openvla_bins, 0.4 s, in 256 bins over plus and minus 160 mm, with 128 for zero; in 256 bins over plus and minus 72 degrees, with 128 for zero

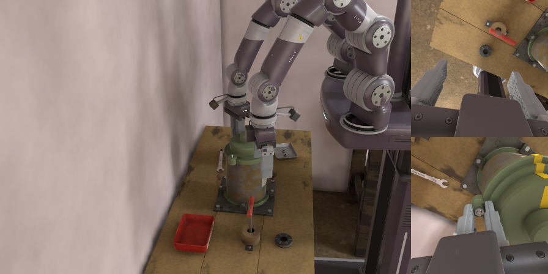R 116 -14 1588, 5 87 48, 52 39 -76, 18. L 156 71 1209, 5 87 49, -9 -48 87, 94. Base. Camera 1728, -5 -87 -48

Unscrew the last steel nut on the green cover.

128 128 127 128 119 123 1 128 128 128 128 128 128 255 128 128 128
